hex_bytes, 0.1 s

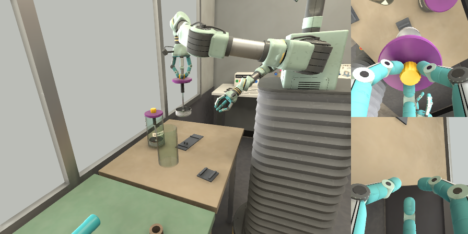R 272 401 1236, -76 62 -20, -52 -39 76, 28, tips 0 -22 147, 19 11 146, -19 11 146. L 26 130 973, 0 100 1, -87 -1 49, 23, tips 0 20 146, 17 -9 146, -17 -11 146. Base. Camera 520, -2 34 94, 100 5 0

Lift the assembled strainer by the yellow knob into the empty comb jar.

800800800800800800CC28008008008008008008008008009237F07DC800800800F02800800800800800800800800800800800800
